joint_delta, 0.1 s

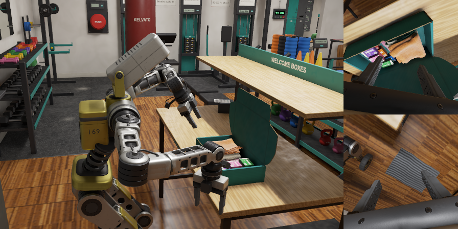R joints 85 97 -89 120 -92 86 -21, 305 -424 80, 0 0 -100, 70 -71 0, 80. L joints 107 25 -87 122 78 -93 60, 404 38 223, 52 -2 -86, 51 81 29, 70. Torso joints 315. Base. Camera -65 -1321 750, 23 91 -33, 97 -24 2

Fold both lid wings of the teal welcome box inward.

R499500499500499499500500 L515560490486496529368500 B500500500
